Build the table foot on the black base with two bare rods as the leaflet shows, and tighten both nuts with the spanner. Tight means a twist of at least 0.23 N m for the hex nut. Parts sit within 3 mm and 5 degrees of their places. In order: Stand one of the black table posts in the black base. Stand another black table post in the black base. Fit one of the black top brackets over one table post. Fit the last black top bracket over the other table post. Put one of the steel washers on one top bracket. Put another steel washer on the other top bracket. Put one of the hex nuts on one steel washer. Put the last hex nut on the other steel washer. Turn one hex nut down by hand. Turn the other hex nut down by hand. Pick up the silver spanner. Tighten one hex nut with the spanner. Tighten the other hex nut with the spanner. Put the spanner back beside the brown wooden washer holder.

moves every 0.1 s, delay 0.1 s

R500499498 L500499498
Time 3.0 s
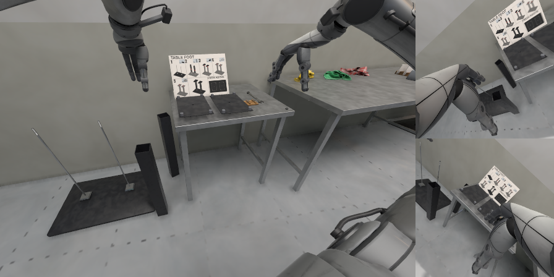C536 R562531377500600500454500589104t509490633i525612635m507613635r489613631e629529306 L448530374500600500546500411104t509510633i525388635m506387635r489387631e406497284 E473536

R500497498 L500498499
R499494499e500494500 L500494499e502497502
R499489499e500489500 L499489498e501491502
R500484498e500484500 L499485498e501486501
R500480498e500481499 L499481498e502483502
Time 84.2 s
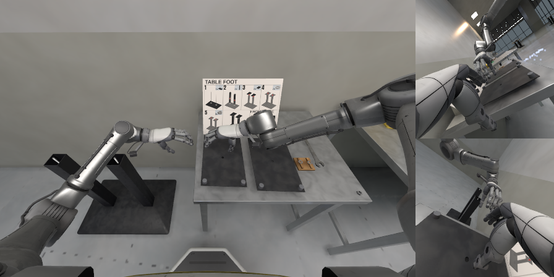C548 R509633360475597504405475518094t510496634i525606636m507606635r489607631e609543320 L466634361557582508419557489094t510504633i525394636m507394635r488393632e384615277 E500548

hold
hold
hold
hold
R501500499t500503500i500499500m500498500r500499500 L501500499t500497500i500501500m500502500r500501500
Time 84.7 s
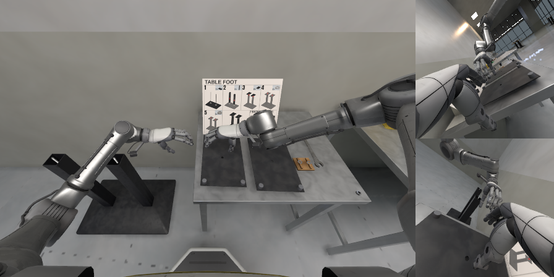C548 R510633360476597504405475518094t510496634i525606636m507606635r489607631e610543320 L467634361557582508419557489094t510504633i525394636m507394635r488393632e385615277 E500548

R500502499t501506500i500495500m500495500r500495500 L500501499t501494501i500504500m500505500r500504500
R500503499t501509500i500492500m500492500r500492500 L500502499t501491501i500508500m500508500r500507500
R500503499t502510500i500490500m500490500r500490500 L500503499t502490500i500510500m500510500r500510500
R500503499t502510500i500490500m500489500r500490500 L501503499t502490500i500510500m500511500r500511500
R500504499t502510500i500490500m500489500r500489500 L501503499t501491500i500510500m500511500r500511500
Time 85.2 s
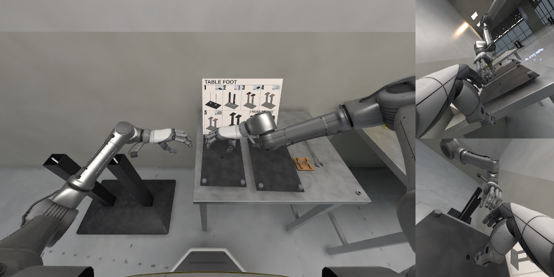C548 R510634360476597504405475518073t511507634i525596636m507596635r489597631e610544320 L467636361557582508419557489073t511493634i525404636m507404635r488403632e386615277 E500548

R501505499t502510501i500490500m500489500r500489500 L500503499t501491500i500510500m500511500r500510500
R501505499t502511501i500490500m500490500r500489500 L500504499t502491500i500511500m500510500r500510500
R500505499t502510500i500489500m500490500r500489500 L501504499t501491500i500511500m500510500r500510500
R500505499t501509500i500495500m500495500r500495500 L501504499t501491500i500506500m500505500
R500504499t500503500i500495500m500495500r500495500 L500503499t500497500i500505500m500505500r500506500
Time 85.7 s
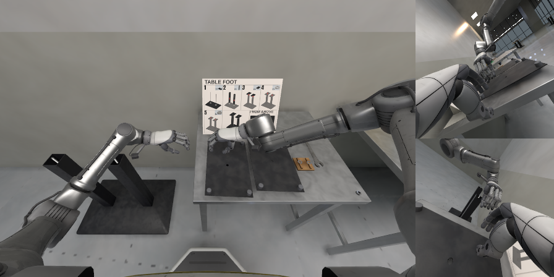C548 R510638360476597504405475518040t514523634i525579636m507579635r489579631e610547320 L467638361557582508419557489042t514479634i525421636m507421635r488419632e386616276 E500548

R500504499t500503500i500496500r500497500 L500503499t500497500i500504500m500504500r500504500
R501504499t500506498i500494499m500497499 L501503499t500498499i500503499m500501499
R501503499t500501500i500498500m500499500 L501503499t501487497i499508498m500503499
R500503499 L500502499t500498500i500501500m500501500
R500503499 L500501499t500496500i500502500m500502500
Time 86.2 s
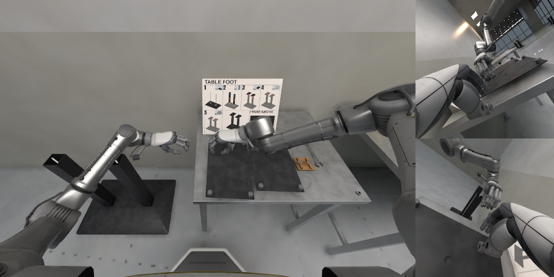C548 R510640360476597504405475518030t515528634i525574635m507575635r489576631e610549320 L467640361557582508419557489026t515469633i524429634m506425635r489424632e387617276 E500548

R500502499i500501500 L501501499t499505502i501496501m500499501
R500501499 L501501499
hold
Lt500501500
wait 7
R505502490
